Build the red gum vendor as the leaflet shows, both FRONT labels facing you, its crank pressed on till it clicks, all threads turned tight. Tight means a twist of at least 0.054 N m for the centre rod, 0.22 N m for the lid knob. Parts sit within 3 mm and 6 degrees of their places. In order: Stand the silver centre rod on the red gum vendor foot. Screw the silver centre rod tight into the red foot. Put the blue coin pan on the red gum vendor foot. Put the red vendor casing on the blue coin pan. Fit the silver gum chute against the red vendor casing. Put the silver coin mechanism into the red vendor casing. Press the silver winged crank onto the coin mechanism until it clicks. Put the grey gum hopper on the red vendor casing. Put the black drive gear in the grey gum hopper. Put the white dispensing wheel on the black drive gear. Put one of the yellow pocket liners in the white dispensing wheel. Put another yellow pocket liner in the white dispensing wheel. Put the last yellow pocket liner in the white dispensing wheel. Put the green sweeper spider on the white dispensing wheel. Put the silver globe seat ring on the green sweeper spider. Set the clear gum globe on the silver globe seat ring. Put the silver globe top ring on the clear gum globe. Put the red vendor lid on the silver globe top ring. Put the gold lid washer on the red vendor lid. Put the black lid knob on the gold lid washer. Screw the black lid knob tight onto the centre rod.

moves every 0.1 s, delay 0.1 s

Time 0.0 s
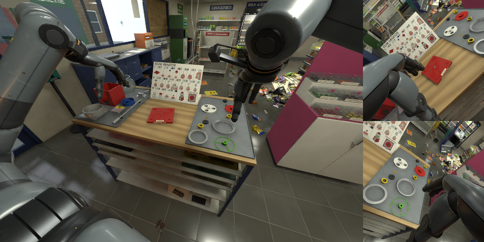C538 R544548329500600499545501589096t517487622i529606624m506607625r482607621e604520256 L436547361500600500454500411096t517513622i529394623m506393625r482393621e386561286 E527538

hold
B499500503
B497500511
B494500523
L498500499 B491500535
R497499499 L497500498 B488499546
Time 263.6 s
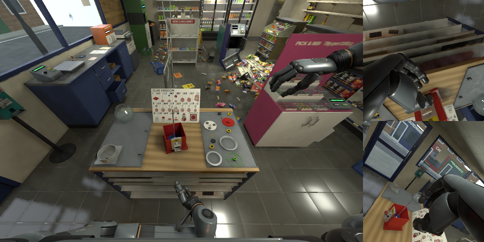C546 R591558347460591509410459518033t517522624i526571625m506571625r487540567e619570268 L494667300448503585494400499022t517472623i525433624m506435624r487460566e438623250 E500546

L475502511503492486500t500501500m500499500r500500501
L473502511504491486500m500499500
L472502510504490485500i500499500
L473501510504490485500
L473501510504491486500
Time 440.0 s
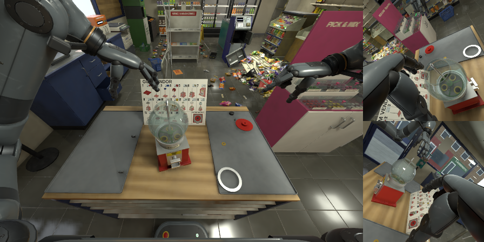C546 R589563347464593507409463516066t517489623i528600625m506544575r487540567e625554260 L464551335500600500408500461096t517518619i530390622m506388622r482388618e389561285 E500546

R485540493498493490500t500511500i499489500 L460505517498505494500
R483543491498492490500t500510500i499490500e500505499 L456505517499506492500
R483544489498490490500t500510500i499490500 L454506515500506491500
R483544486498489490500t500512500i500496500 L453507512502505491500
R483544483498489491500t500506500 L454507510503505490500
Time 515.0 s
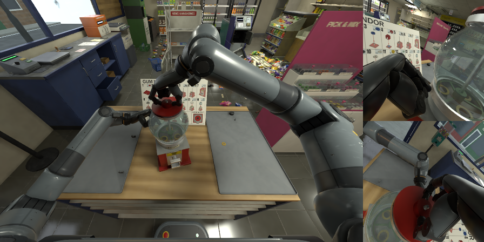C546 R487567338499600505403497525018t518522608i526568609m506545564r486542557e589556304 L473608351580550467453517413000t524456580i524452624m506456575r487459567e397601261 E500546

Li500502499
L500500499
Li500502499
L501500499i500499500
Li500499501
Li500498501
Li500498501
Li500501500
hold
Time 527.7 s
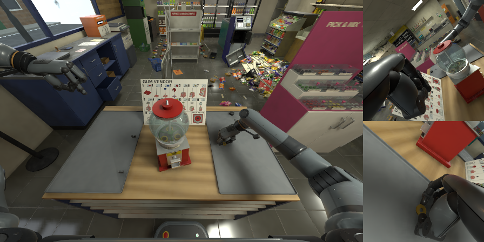C546 R564654354500600500400500495008t518528608i525560610m506544575r487540566e607589274 L411558348540591509410541483000t524456581i523453624m506456575r487459567e383572270 E500546

Rt500503498m500500497r500500497
Rt500504499i500496498
Rm500500497r500500497
Rm500500497r500500497
hold
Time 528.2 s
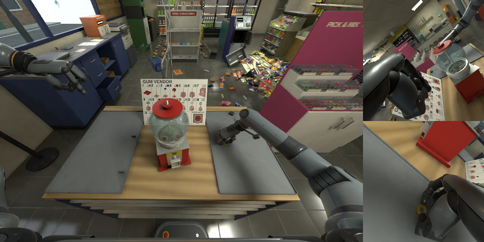C546 R564654354500600500400500495007t518528608i525561609m506544571r487540563e607589274 L411558348540591509410541483000t524456581i523453624m506456575r487459567e383572270 E500546

Rm500500497r500500497
R500500500
R500499500m500500497r500501498
R500496500
R500492500
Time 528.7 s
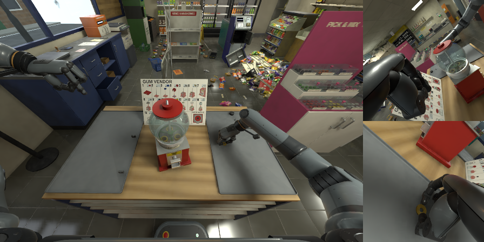C546 R564654354500600500400500495007t517528608i525560609m506544567r487541559e607589274 L411558348540591509410541483000t524456581i523453624m506456575r487459567e383572270 E500546

R500488500m500501498r500501499
R500483500
R500482500
R500485500
R500491500
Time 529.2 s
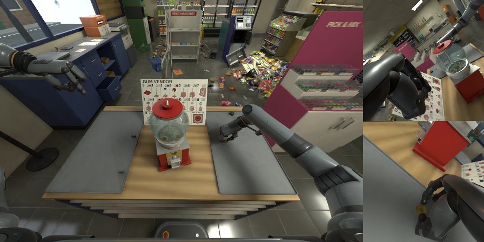C546 R564646354500600500400500495008t517528608i525560609m506545565r487542558e609587274 L411558348540591509410541483000t524456581i523453624m506456575r487459567e383572270 E500546

R500496500
hold
hold
hold
R499495498
R498488497e506493498
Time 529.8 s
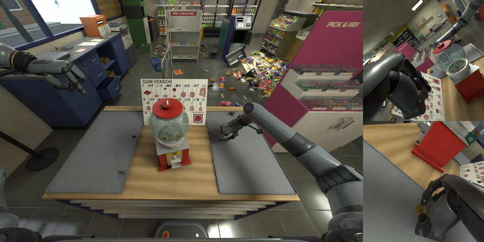C546 R564644354500600500400500495008t517528608i525560609m506545565r487542558e609586274 L411558348540591509410541483000t524456581i523453624m506456575r487459567e383572270 E500546

R496478495
R494468493500501500500
R493458490
R492452489
R492449489500500501500
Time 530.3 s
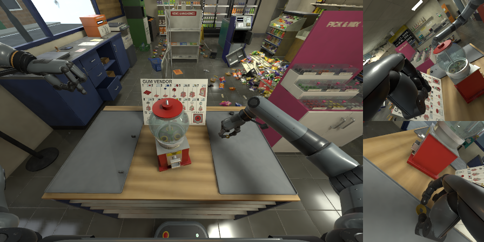C546 R562630350500600500400500496008t517528608i525560609m506545565r487542558e614580271 L411558348540591509410541483000t524456581i523453624m506456575r487459567e383572270 E500546

R491449489
R491449489499501501500
R491448488e507479500
R491450487
R490450487500500501500
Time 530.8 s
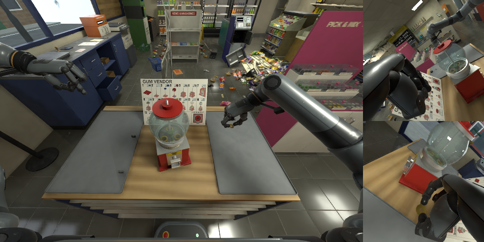C546 R557601344499600501400499497008t517528608i525560609m506545565r487542558e619570270 L411558348540591509410541483000t524456581i523453624m506456575r487459567e383572270 E500546

R488450486
R487450485
R486453485499501501500
R483455485
R477460486499501501500e496484511
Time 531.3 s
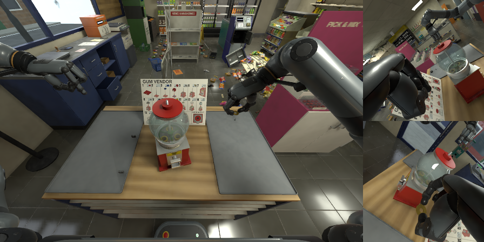C546 R550574336498600501400498497008t517528608i525560609m506545565r487542558e620561272 L411558348540591509410541483000t524456581i523453624m506456575r487459567e383572270 E500546

R469467487500501501500
R461478488500501500500
R455489489499501500500
R453497494499502500500
R455503499499502499500
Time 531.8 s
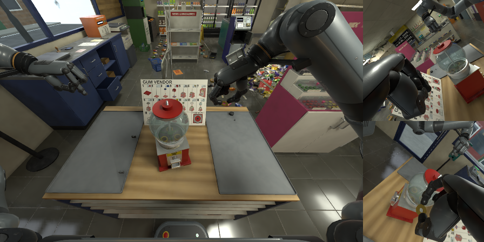C546 R531559329498600500400498499008t517528608i525560609m506545565r487542558e614556282 L411559348540591509410541483000t524456581i523453624m506456575r487459567e383573270 E500546

R459504509499502499500
R463502519500502498500
R466500524
R466498523500501499500
R465497515500501499500
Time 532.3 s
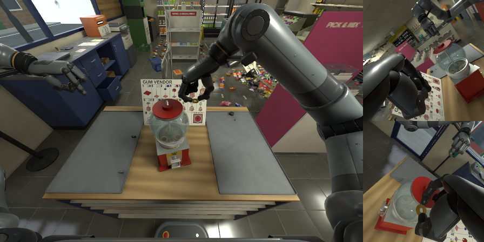C546 R509560335502600498400502502008t517528608i525560609m506545565r487542558e599554298 L411559348540591509410541483000t524456581i523453624m506456575r487459567e383572270 E500546

R463498506
R466500500
R471501496
R480501496
R489501498
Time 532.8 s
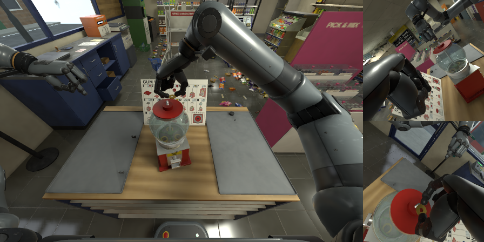C546 R491559338503600497400503503008t517528608i525560609m506545565r487542558e585551307 L411559348540591509410541483000t524456581i523453624m506456575r487459567e383572270 E500546

R495500499
R499500500
hold
hold
R500504500502500500500
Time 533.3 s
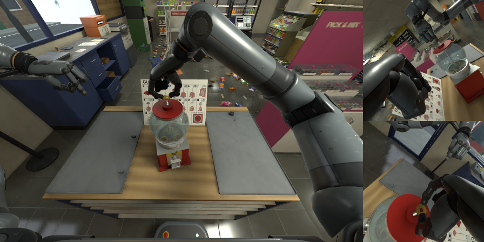C546 R487559338502600498400503503008t517528608i525560609m506545565r487542558e582551307 L411559348540591509410541483000t524456581i523453624m506456575r487459567e383572270 E500546

R500508500502500501500e505500498
R501510499501500501500e507502497
R501508499e504506498
R501505500e502504499
R500502500
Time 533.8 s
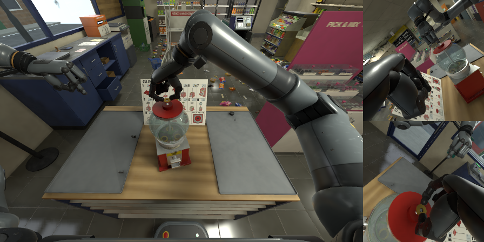C546 R487563338502600500400502503008t517528608i525560609m506545565r487542558e584552307 L411559348540591509410541483000t524456581i523453624m506456575r487459567e383572270 E500546

hold
hold
R500502500
R500505500
R500507499
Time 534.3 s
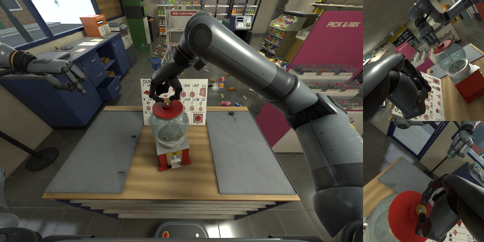C546 R487563338502600500400502503008t517528608i525560609m506545565r487542558e585552306 L411558348540591509410541483000t524456581i523453624m506456575r487459567e383572270 E500546

R500506500
R501503500
hold
R500500500
hold
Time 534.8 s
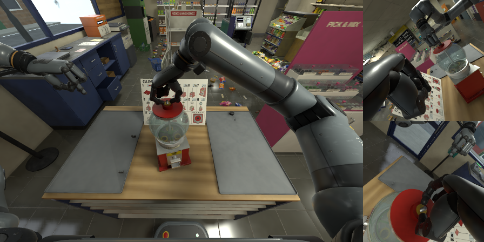C546 R487566338502600500400502503008t517528608i525560609m506545565r487542558e585553306 L411558348540591509410541483000t524456581i523453624m506456575r487459567e383572270 E500546

Rt501503498i500497499
Rt500501500i500499500
Rt500499500i500501500
Rt500498500
Rt500497500i500503500
Rt500495500i501508500m500499504r500499503
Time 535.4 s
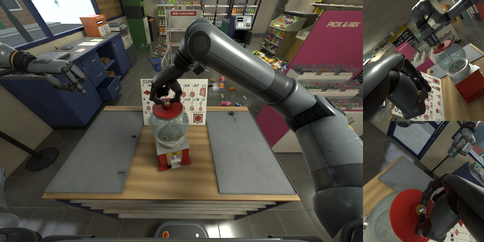C546 R487566338502600500400502503009t517527608i525561609m506545565r487542558e585553306 L411558348540591509410541483000t524456581i523453624m506456575r487459567e383572270 E500546

Rt500497500m500500506r500499505
Rm500500506r500498506
Rm500500506r500499505
R500497499
R501492499m500500503r500500502
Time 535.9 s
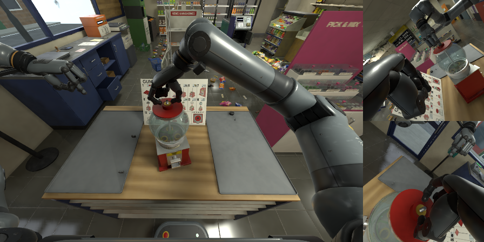C546 R487566338502600500400502503017t517523608i526569609m506544571r487540564e585553306 L411558348540591509410541483000t524456581i523453624m506456575r487459567e383572270 E500546

R504487499
R508483499m500500501r500500501
R518481497
R528483495
R534486493
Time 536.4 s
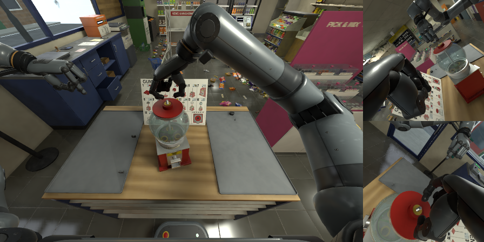C546 R491558337502600500400502503016t517523608i526569609m506544575r487540566e587550305 L411558348540591509410541483000t524456581i523453624m506456575r487459567e383572270 E500546

R535489493
R527493495
R516496497
R506499499
R501500500
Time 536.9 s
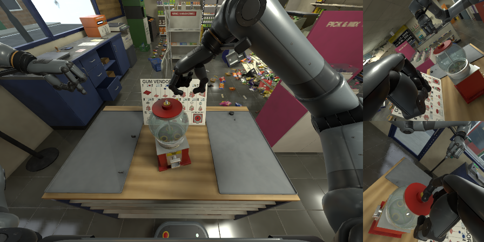C546 R506553334501600500400501503016t517523608i526569609m506544575r487540567e597550300 L411558348540591509410541483000t524456581i523453624m506456575r487459567e383572270 E500546

hold
hold
R501500499
Rt500498503i500504505m500500504
Rt499489512i501515514m500505522
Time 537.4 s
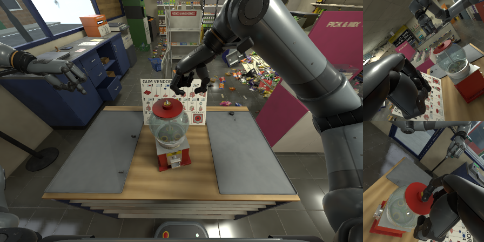C546 R507553334502600500400502503016t517523608i526569609m506544575r487540567e597550299 L411558348540591509410541483000t524456581i523453624m506456575r487459567e383572270 E500546

Rt500477516i502529515m500527543
Rt500470511i502528509m500552544
Rt501476503i502521500m500556527
Ri501509498m500539507
Rt500493498m500518500
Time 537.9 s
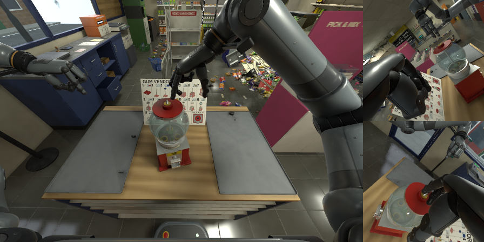C546 R507553334502600500400502503086t517494624i529603625m506589625r487540567e597550299 L411558348540591509410541483000t524456581i523453624m506456575r487459567e383572270 E500546

hold
hold
hold
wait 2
R503501503500502500500
R507503507501504500500t500509502i500498501m500497500
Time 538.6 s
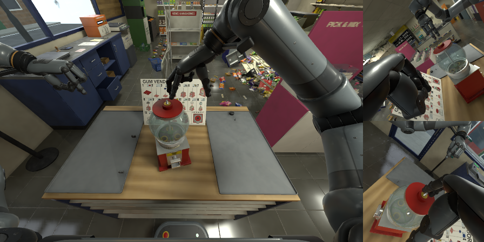C546 R507553334502600500400502503096t517487622i529604624m506607625r487540567e597550299 L411558348540591509410541483000t524456581i523453624m506456575r487459567e383572270 E500546

R514506512501507500500t500515502i499493501m500492500
R520507517501511501500t500517501i499489500m500489499
R525506523501514502500t500512500i499489500m500489500
R530505527502517501500t500511500i499491499m500488500
R531500528502517501500t500508500i499489500m500488500
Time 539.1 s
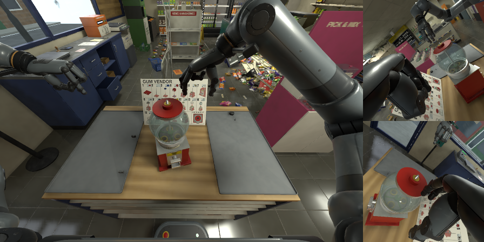C546 R517556344500600501403500523071t517505624i528591625m506595625r487540567e603552295 L411558348540591509410541483000t524456581i523453624m506456575r487459567e383572270 E500546

R530496528502517501500t500509500i499489500m500488500e513494488
R530494529502518501500t500502500i500499500
R531493529502518501500t500511499i500498500m500498500r500500499
R530494529502517501500t499500500i500498500m500498500r500500501
R530497528502517501500t500502500i500495500m500496500r500500501
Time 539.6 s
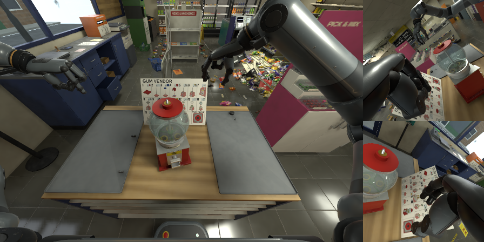C546 R534553360499600505416497554049t517517623i527583625m506582625r487540566e609549289 L411558348540591509410541483000t524456581i523453624m506456575r487459567e383572270 E500546

R531498529503518501500t500500501i500499500m500498500r500500501
R531499529503518501500t501514498i500494499m500494498r500500498
R531499529502517501500t500499500i500498500m500499500r500500499
R530500528502517501500t500497500m500499500
R530502528502518501500r500500501
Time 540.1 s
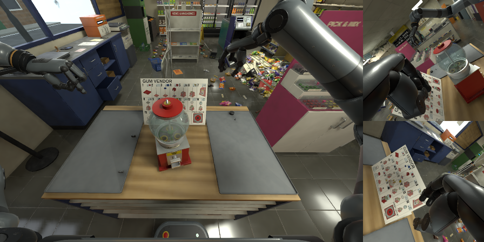C546 R551552376499600508439493579039t517521623i526577625m506577624r487540566e611548287 L411558348540591509410541483000t524456581i523453624m506456575r487459567e383572270 E500546

R531504529503518501500
R530506529503517501500
R529511528502517501500
R526518525502516501500
R524527523502514501500e500508499
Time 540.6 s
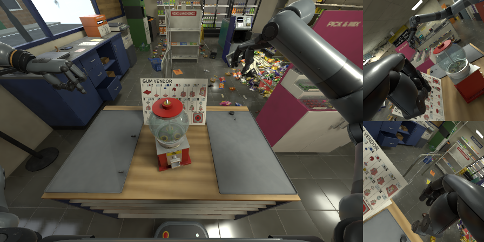C546 R568557392499599512468489594045t517516624i526578625m506577624r487540567e609549288 L411558348540591509410541483000t524456581i523453624m506456575r487459567e383572270 E500546

R521535521502512501500e500510500
R518540518502511500500
R516545516502510500500
R515547515502509501500
R515548514501509501500
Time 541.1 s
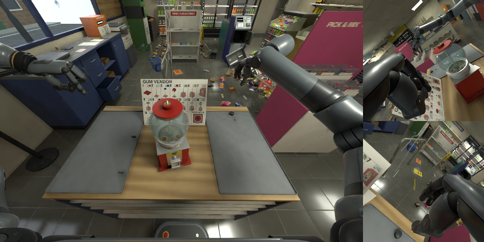C546 R579579403501599514490486598045t517516624i526578625m506577624r487540567e609556289 L411559348540591509410541483000t524456581i523453624m506456575r487459567e383572270 E500546

R514547513501508500500
R513549512501507500500
R512550512501507500500
R511549511502507500500
R511549510502507500500e489518504
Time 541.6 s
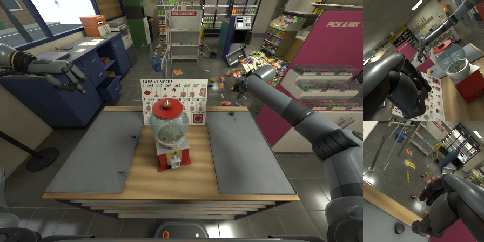C546 R587605410502599515504485599045t517516624i526578625m506577624r487540567e605568290 L411559348540591509410541483000t524456581i523453624m506456575r487459567e383572270 E500546

R511550511501507501500e485517506
R511548511501506501500e481517508
R509542509501505500500
R507534507501505500500
R505523505
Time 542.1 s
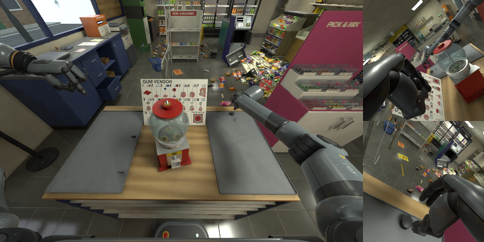C546 R593631415503599516516484597045t517516624i526578625m506577624r487540567e596577294 L411559348540591509410541483000t524456581i523453624m506456575r487459567e383572270 E500546

R503514503501502500500
R501506501
hold
hold
R501508501
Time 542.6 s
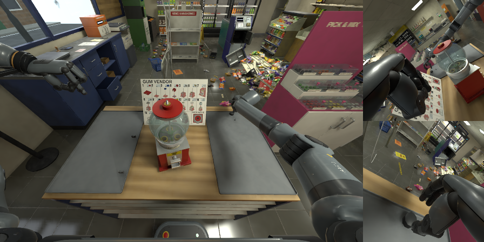C546 R594636416503599517519483597045t517516624i526578625m506577624r487540567e591579296 L411559348540591509410541483000t524456581i523453624m506456575r487459567e383572270 E500546

R501518501
R499524501
R500525501
R500519501
R500510500
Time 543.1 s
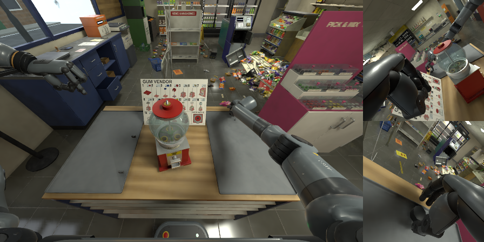C546 R594647417503599517519483597045t517516624i526578625m506577624r487540567e585582298 L411559348540591509410541483000t524456581i523453624m506456575r487459567e383572270 E500546

R500504500
hold
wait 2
Rt500504500i500497500m500498500
Rt500506500i500495500m500495500
Ri499495500
